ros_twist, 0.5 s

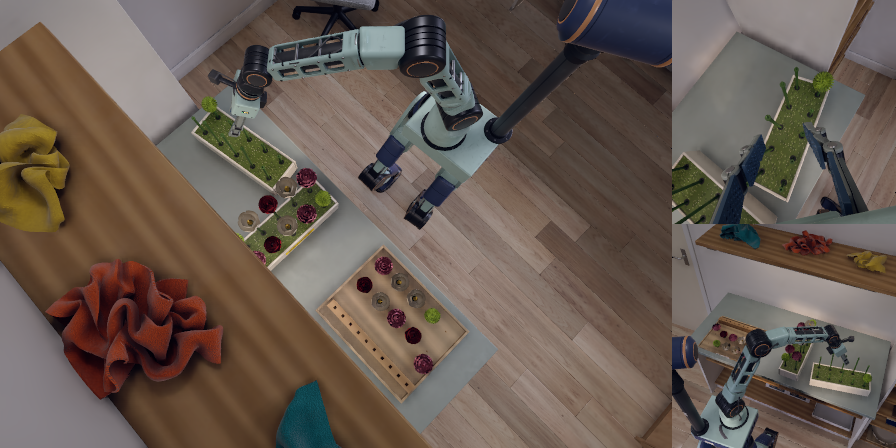R 477 -460 276, 29 -32 -90, -74 -67 0, 62. Base. Camera 647 80 1260, -13 -12 -98, -66 75 0

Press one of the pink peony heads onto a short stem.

twist: {linear: {x: 0.073, y: 0.215, z: 0.077}, angular: {x: -0.01, y: 0.00, z: 0.26}}
gripper: {position: 0.062}
cmd_vel: {linear: {x: 0.000, y: 0.000}, angular: {z: 0.000}}
